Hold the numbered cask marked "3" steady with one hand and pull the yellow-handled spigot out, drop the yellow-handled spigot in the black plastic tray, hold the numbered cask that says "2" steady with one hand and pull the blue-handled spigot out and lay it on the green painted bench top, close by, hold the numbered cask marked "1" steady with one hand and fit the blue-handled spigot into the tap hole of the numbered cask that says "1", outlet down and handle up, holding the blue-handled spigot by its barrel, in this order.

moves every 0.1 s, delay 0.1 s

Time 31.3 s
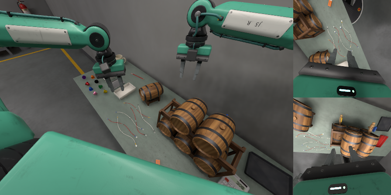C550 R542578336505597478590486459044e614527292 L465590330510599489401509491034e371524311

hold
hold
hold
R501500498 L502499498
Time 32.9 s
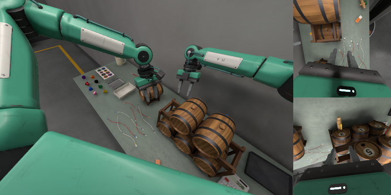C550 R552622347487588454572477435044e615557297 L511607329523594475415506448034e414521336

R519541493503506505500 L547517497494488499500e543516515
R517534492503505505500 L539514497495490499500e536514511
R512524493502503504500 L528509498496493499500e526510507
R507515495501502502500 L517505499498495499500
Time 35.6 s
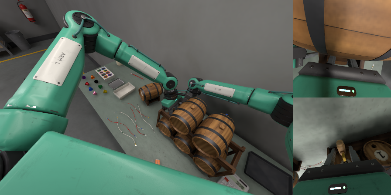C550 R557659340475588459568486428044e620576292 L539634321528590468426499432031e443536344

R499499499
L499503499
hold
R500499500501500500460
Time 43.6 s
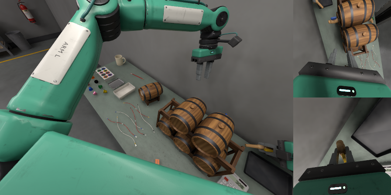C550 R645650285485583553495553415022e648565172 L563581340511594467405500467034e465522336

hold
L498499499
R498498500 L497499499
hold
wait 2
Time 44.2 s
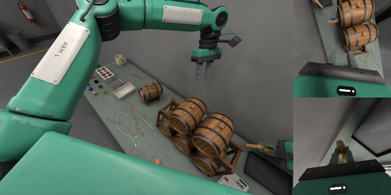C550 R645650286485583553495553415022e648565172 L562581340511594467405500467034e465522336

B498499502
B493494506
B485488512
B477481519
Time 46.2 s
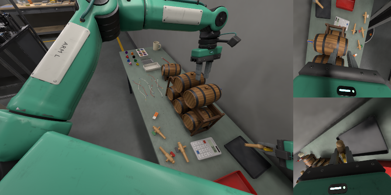C550 R645650286485583553495553415022e648565173 L562581341511594467405500467034e465522338

hold
hold
hold
hold
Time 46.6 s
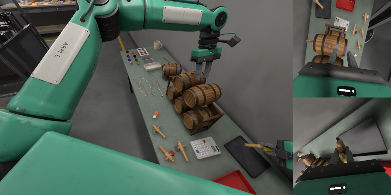C550 R645650286485583553495553415022e649565172 L562582340511594467405500467034e465522336

hold
hold
hold
hold
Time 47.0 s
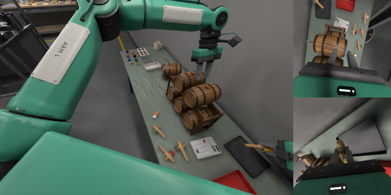C550 R645650286485583553494553415022e648565172 L562581340511594467405500467034e465522336

hold
R497509498500501499500
R496521497500502499500
R496528498500502499500e510493521
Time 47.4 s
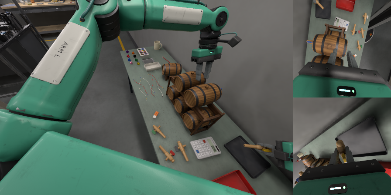C550 R644653285486583553494553415022e649565173 L562581340511594467405500467034e465522336

R497528498500502499500e511492524
R497525498
R498518498500500499524
R499508497
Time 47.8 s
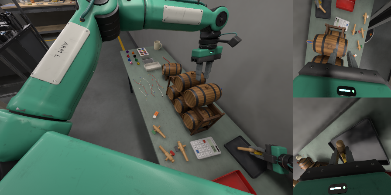C550 R643665285488584554493553416022e652562180 L562582340511594467405500467034e465522336

R497500493500500500500
R496495487
R496491482
R497484480
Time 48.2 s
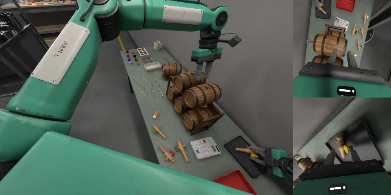C550 R643665281488584553493553416046e652562179 L562581340511594467405500467034e465522336

R497479482
R498478488
R499481495
R499488499
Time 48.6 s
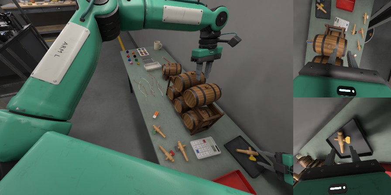C550 R643656275488584554493553416046e646560167 L562581340511594467405500467034e465522336

hold
hold
hold
R496495503500500500497 L499499499
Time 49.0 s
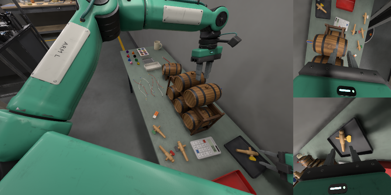C550 R643656275488584553493553415046e646560166 L562582340511594467405500467034e465522336

R494490509500499501500 L500499500
R491485517500498501500 L502501501
R488481525500498502500 L504502502
R484475532499496503500 L506502502
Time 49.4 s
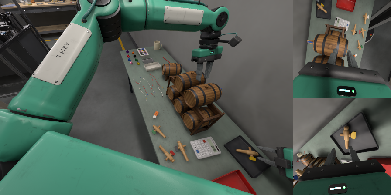C550 R640651280486584553494553415043e647560169 L563582341511594467405500467034e466522336

R481470537498494504500 L507502502
R479469539497493504500 L507503503
R479468540496493504500 L507503503
R479466539495492503500 L506503502
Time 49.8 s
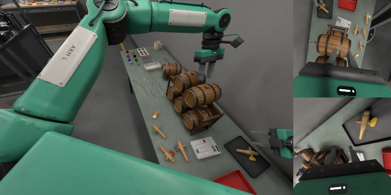C550 R631637299475585547499548413043e653561184 L567584342511594467405500467034e471525335

R480465538495492503500 L505502502
R480465537495493503500 L504501502
R481465537494493502500e508493551 L503501502
R480465538493493502500 L503501501
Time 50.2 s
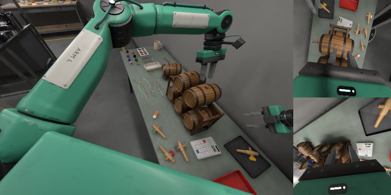C550 R624625313468587538506542409043e657561199 L570585343511594467405500467034e473526335

R480467538493492502500e501488557 L503501501501500500500
R479471539492492502500e498487560 L503501501
R479472540492492502500e493485565 L503500501
R479477540491491502500 L503501501
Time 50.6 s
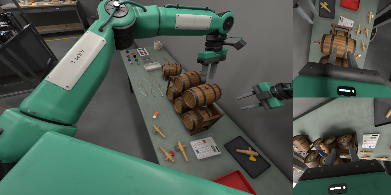C550 R616612330461589523516531406043e658556223 L572585344511594468405500467034e475527334

R479481540490490503500 L504501501
R480487536490491503500 L503501501
R483492529492493502500 L503501501
R488496520494494501500 L502500500
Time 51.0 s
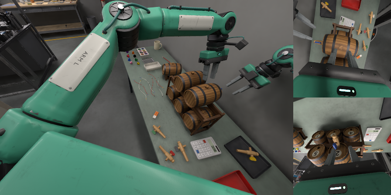C550 R608605346456590504528518406043e652551249 L574586345511594468405500467034e478529333

R492497512496496501500
R496498505 L499499499
hold
hold
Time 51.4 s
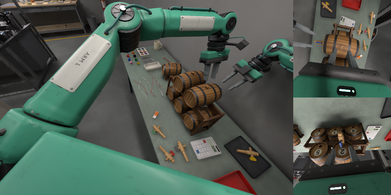C550 R606604351454589498532514406043e647550260 L575586345511594468405500467034e479529333

hold
R498503500 L499501498
R498507501 L499504497500501500500
R498511501 L500507496
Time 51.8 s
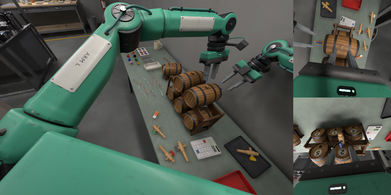C550 R605605352455589498532514406043e647551260 L575587345511594468405500468034e479529333

R497514501 L500510496
R494518500499500500500 L500512495e504506500
R491520499 L500513494e503504499
R488521499 L500513494
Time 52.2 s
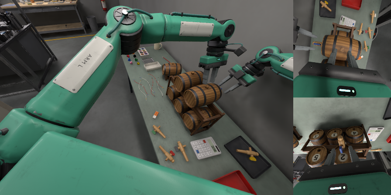C550 R604612352454589497532513406043e646554262 L575592343510594467405500468034e480531333

R487521499 L499511495
R489517499 L499508496
R492512499501500500460 L499505497500500499466
R495505499501500500460 L499503498
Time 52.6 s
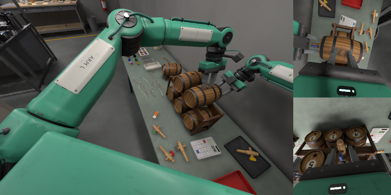C550 R600621352454589497532513406043e646557263 L576597342511594468405500468032e480533333

R498501499500500500460 L498502499
R499499499500500500477 L499502499
hold
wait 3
R501499500499500499500 L499505499
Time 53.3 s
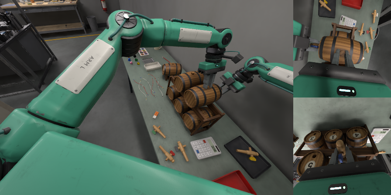C550 R599622352454589498532514406022e646558263 L576597342511594467405500468017e480533334

R503498500497500499500 L499508499
R504498500493500498500e491495516 L499509499
R505498500489500496500
R505498501486500494500 L498509499
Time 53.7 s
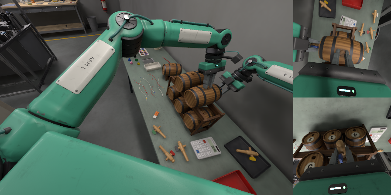C550 R600622352456589491532506406022e645557266 L577598342512594467405501468017e481534335

R506498501485500494500 L497509498
R506498500485500493500
R506497500486501493500
R507497500487500493500
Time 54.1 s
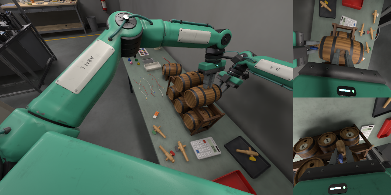C550 R601622352464589471533483407022e638556276 L576598342512594467405501468017e480534335

R507497501489500493500
R508496501492500494500
R510496502495499494500
R511496503498499494500
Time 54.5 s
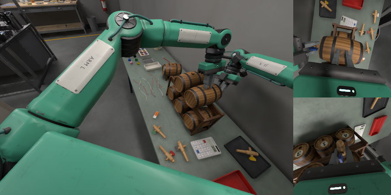C550 R603622352471586457531466411022e630555285 L577598342513594468405502468017e480534335

R512496504501498494500 L496508497500501502500
R512497504505498495500 L495508497
R512497504508499496500 L496507497
R509497503510499498500 L496506497
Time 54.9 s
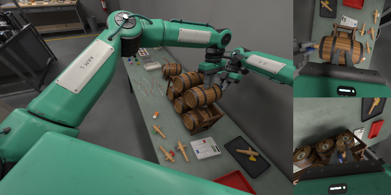C550 R606621354475588460531468410022e630554285 L577598342513594468405502468017e480534334

R507497502511499499500 L496505497
R503497501507499500500
hold
hold
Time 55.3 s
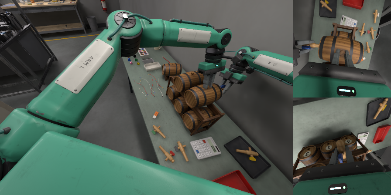C550 R608620355477593470532479408022e634552279 L576598342513594468405502468017e479534334

hold
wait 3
R498499498
hold
hold
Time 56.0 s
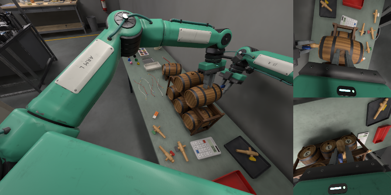C550 R608620354477593470532479408022e634552279 L576598342513594468405502468017e479534334

hold
R500498500501500499500 L496503497500501502517
R503498501501500498500 L496501498
R506497502501500497500 L498495500499500501500
R509498502501500495500 L498489501499499500500
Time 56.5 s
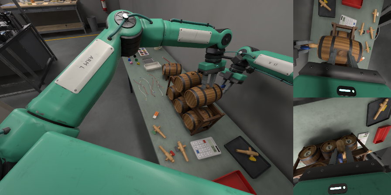C550 R609620355478593471532479407022e635552279 L576598342511594468405501469034e480533334

R510501499502502494500 L495484501499497497500
R510505496503506493500 L492483500498495494540
R510510492505511492500e508497490 L490487498497492490540e471495510
R509513491505514491500 L490493495496490487540
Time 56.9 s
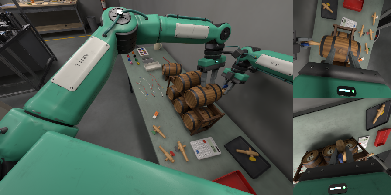C550 R614621355484595475526479406022e635551277 L574592342516593467407504465055e475531335

R509513491505515492500 L489496493495488486536
R507512492506516493500 L489497493494488486500
R505510493506517494500 L489498494494488487500
R503508494506517495500 L489499493493488487500
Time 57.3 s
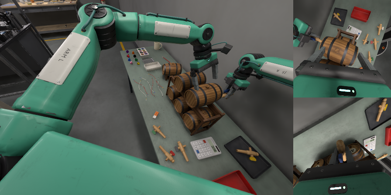C550 R618627351492598485502485401022e641549270 L571590340540585465416518449110e457531341

R500507495505517496500 L488500493493488487500
R498507495505518497500 L487501494492488488500e465513506
R498508495505518499500 L487502495492488488500
R499510494505518501500 L486503495492488488500
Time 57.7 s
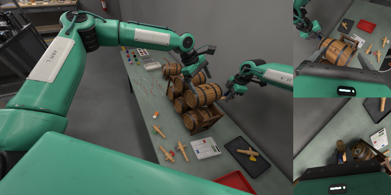C550 R619631349495600496472495404022e645550264 L566590338563570467434527430110e437536344

R499514492504518502500 L486504495491488488500
R499516491503518503500 L485505496491488489500
R499518489502518504500e505506491 L484506496490488490500
R500519487502518505500 L483506496490487490500
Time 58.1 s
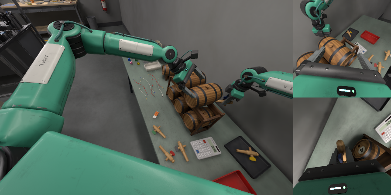C550 R619637347492600502450498413022e647552260 L561592337578556471450527418110e426542345

R500519486502517506500 L482507495490487490500
R500520484501517507500 L482507495490487491500
R499520483501517508500 L483508496489487492500
R498520482500517508500 L483508496489487493500
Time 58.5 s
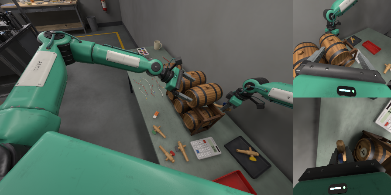C550 R619646341485599507430494429022e651555253 L554595335589540480471519406110e414549344

R498519482499517508500 L482509496489486495500
R496516482498516509500 L483511497489486497500
R495515481498516510500 L486517500491485499500
R494513481498516510500 L489524503492485501500
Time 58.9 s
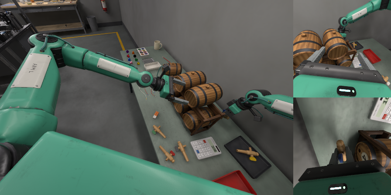C550 R618654333475596511415483449022e654560246 L546599335595531494492504400110e407550342

R493511481497516510500 L492534507494485504500
R491509481496515510500 L494543512496486506500
R490507482496515510500 L496549515498488507500
R489506482496515510500e503502487 L498552516500490507500
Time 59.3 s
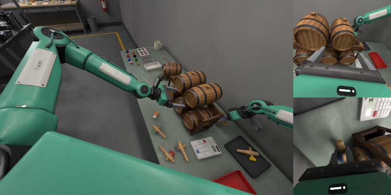C550 R616660326464592514409469472022e656564238 L543614338593536512514495401110e413546343

R488504482495515510500 L499553516501492506500
R488503483495514511500 L499551516502493506500
R489504484495512510500 L499544515502494505500
R491507487496510508500 L500535511502496504500
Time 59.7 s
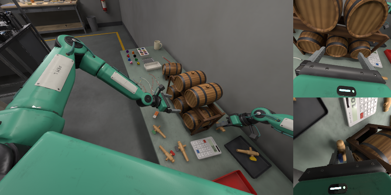C550 R611662318453587517412453495022e657565232 L543636346587544523527497404110e423554346

R493510492498507505500 L500522507501497502500
R495513495499503502500 L499510503
R497511498
R499507499500500500524
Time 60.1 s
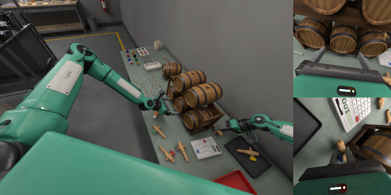C550 R608666315448583519416446506022e657567230 L543647349584547528532500405110e427561347

R503501500 L499499499
R507498499
R512495499
R517491498
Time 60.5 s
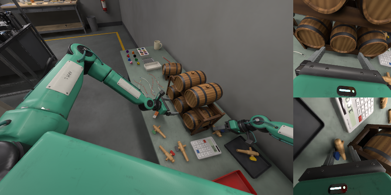C550 R611668314448583519416446506046e657568229 L543648349584547528532500405110e427561347

R518483498
R516477496500500499500
R508478493503499495500
R500485488505498492483
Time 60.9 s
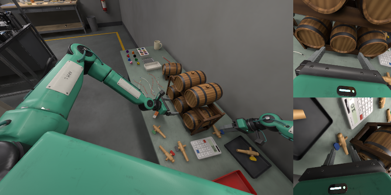C550 R617662314448584519416446506046e658566225 L543647349584547528532500405110e427561347

R497493484507497489500
R497500483509497486500
R496503482509497486500e500496482 L499499500
R496502483509496487500e500495483
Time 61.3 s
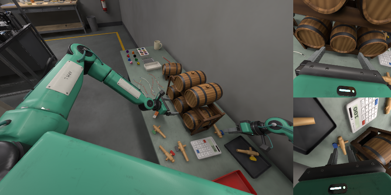C550 R618659308461589526408461498029e659563215 L543647349584547528532500405110e427561347

R497501486507497489500
R497501489505498492500
R498500494503499496500
hold
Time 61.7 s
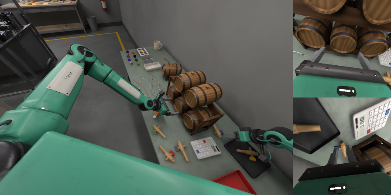C550 R617660302475590535403477490029e658563207 L543648350584547528532500405110e427562347

hold
hold
hold
R497502501500500499500
R496507503
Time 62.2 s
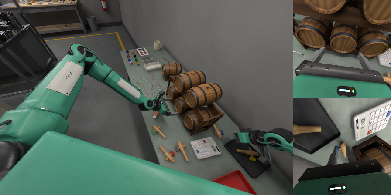C550 R617661302475590535403477490029e658563208 L543648350584547528532500405110e427562347

R495511505
R494514505
R494515505
R494515505
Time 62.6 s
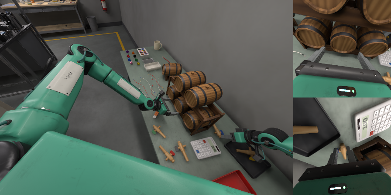C550 R615665304476591535403478490029e658564213 L543648350584547528532500405110e427562347

R495512505
R496510505
R497506504
R498501502
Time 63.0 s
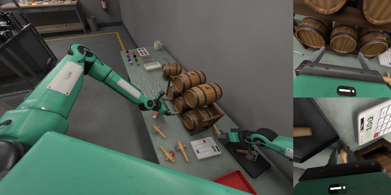C550 R613672306476591535403478490029e658566219 L543648350584547528532500405110e427562347

hold
R498500502500501500471
hold
hold
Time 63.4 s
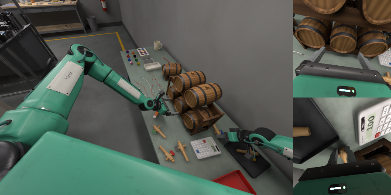C550 R613672307477591535403478491023e658566220 L543648350584547528532500405110e427562347

R499500498
hold
hold
R499496499500499500500
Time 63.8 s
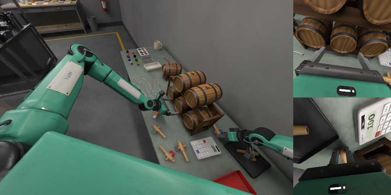C550 R613672307476591535403478491022e658566220 L543648350584547528532500405110e427562347

R500491501501499499500
R504483510504498498500
R508479520506496497500
R512480533509493495500e500493513
